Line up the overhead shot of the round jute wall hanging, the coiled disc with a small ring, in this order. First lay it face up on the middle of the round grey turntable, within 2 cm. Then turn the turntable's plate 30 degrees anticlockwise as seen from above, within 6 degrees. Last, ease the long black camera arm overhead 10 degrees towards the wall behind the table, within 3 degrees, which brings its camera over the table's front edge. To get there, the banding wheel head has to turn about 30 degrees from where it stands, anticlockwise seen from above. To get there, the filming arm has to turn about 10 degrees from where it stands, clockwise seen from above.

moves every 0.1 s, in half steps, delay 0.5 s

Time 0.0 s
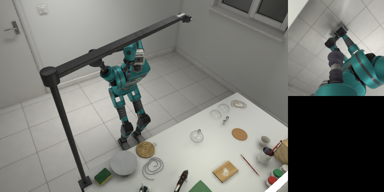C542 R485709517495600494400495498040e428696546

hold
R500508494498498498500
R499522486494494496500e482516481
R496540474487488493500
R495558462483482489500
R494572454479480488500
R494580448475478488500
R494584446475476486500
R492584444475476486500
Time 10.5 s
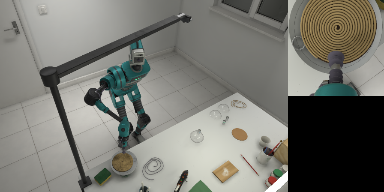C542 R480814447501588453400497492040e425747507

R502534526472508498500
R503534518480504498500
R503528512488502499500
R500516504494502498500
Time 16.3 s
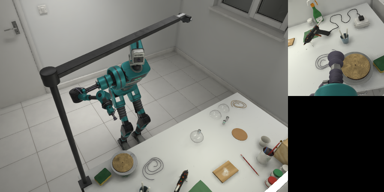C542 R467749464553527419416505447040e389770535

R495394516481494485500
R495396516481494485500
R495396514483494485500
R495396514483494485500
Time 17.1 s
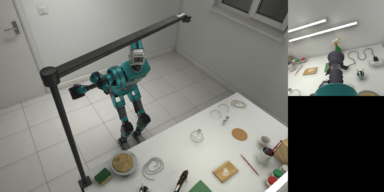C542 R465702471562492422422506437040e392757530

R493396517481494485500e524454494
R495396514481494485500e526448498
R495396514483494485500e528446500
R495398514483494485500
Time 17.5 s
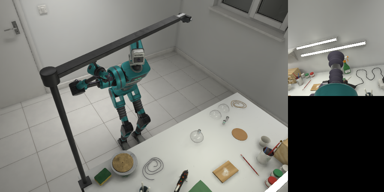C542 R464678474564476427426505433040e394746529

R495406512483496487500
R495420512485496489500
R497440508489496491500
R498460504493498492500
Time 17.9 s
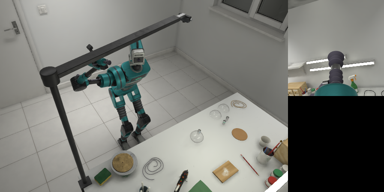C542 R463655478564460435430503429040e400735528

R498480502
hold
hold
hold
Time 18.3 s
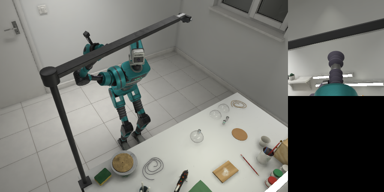C542 R462634481563446444433500425040e406723529

hold
hold
R511498489
R522496478
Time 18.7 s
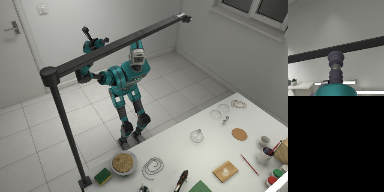C542 R462629482562443446434500425040e409719530

R534494469
R538492467
R534494471e535488487
R526496476
R521498480
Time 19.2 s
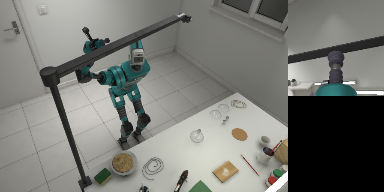C542 R463629480562443446434500425040e409719530

R519498484
R519500482
R521502482
R521502480
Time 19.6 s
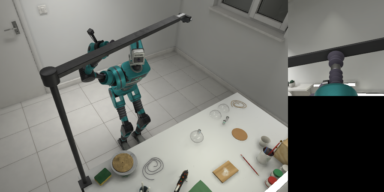C542 R471628473562443446434500425040e416715528

R521500480
R521500480
R521500480
R519500480
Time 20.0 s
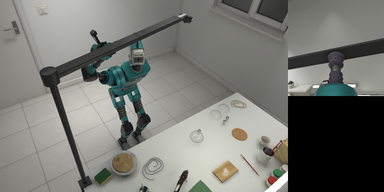C542 R475627469562443446434500425040e421714526

R519500482
R517500483
R517500485
R509500491
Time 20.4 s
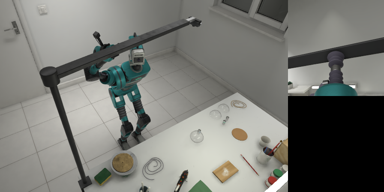C542 R479627465562443446434500425040e425712525

hold
hold
R491504511
R480512526
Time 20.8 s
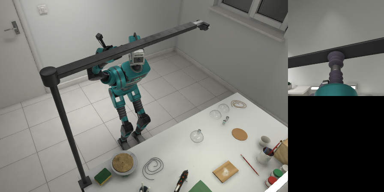C542 R483627461562443446434500425040e430710525

R459522541
R446532552
R442540555e427560496
R446542550
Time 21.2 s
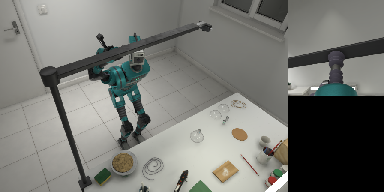C542 R483627461562443446434500425040e431710525

R459534535
R472520524
R487510513
hold
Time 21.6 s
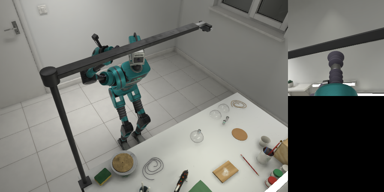C542 R474633471561443446434501425040e419718524

hold
hold
hold
hold
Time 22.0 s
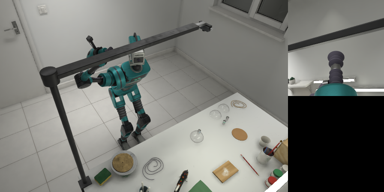C542 R466639478561442446434500425040e408727525

hold
hold
hold
hold
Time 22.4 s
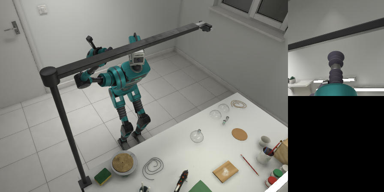C542 R466639478562443446434500425040e407728525

hold
hold
hold
hold
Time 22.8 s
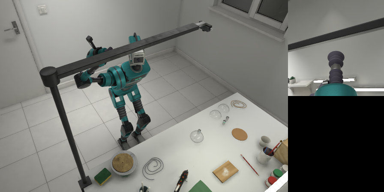C542 R466639478562443446434500425040e407728525

done
